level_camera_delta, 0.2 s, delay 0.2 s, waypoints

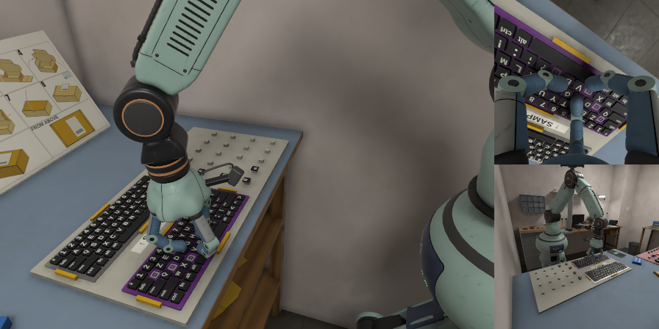R -94 415 428, 14 99 3, -31 7 -95, 26, tips 0 -21 133, 18 10 132, -19 11 134. Base. Camera 435, -1 52 85, 100 2 0

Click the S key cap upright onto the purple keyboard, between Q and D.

R520480560499501509501t500500500i500500500m500500500 B500500500
